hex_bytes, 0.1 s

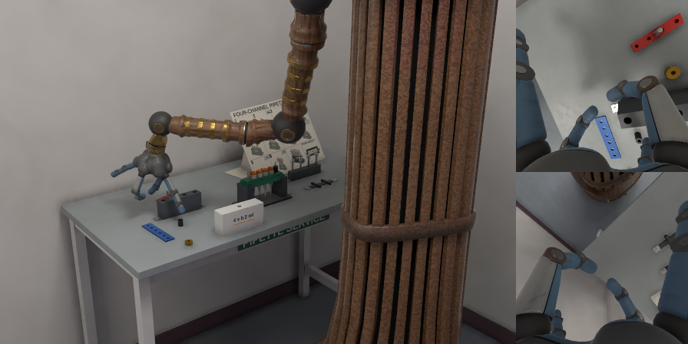R 491 739 2277, 1 100 0, -62 0 79, 32, tips 0 -25 163, 146 0 157, 0 26 163, -146 0 157. L -394 836 2001, -26 96 13, 45 0 89, 29, tips 0 24 163, 146 0 158, 0 -24 162, -145 0 158. Base. Camera 909, 0 35 94, 100 1 0

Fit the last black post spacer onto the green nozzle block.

800800800800800800D628008008008008008008008008008008008007D880687B800800800DA7800800800800800800800800800800800800800800800
